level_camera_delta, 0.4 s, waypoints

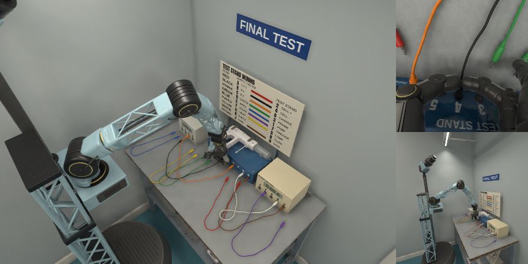R 82 1291 1079, 6 100 7, -71 -1 70, 0, tips 0 -14 159, 30 95 176, 0 8 161, -30 95 176. Camera 1326, -3 69 72, 100 4 0

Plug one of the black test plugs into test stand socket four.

R500500500500500500521t500491500i500527483m500512499r500530481
